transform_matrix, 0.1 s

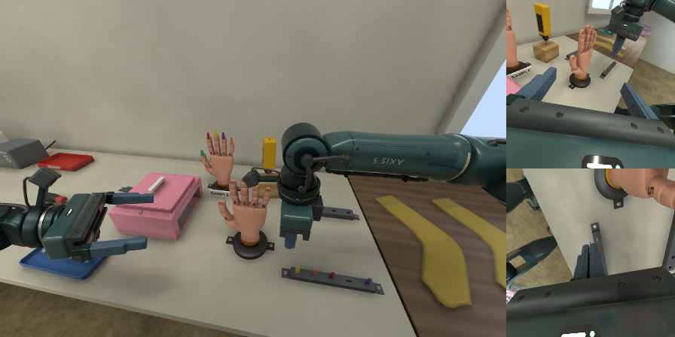R 369 -79 145, -1 -1 -100, 98 -18 0, 1. L 381 208 199, 31 -93 -22, -95 -31 0, 110. Base. Camera 119 -1 475, 85 -1 -53, -1 -100 0
right matrix: 0.181 0.984 -0.006 0.369 0.984 -0.181 -0.010 -0.079 -0.011 -0.004 -1.000 0.145; gripper: 0.001
left matrix: 0.067 -0.950 0.305 0.381 -0.212 -0.312 -0.926 0.208 0.975 -0.002 -0.222 0.199; gripper: 0.110
base: 0.000 0.000 0.000

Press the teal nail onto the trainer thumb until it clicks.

right matrix: 0.180 0.984 -0.004 0.373 0.984 -0.180 -0.006 -0.025 -0.006 -0.003 -1.000 0.162; gripper: 0.000
left matrix: 0.067 -0.950 0.305 0.381 -0.212 -0.312 -0.926 0.209 0.975 -0.002 -0.222 0.199
